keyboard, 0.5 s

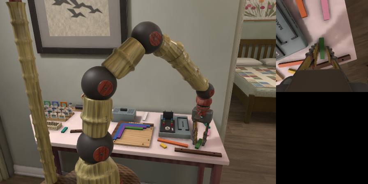R 312 574 853, 0 100 0, 85 1 -52, 30. Base. Camera 596, 0 33 94, 100 1 0

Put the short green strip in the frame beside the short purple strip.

> x19
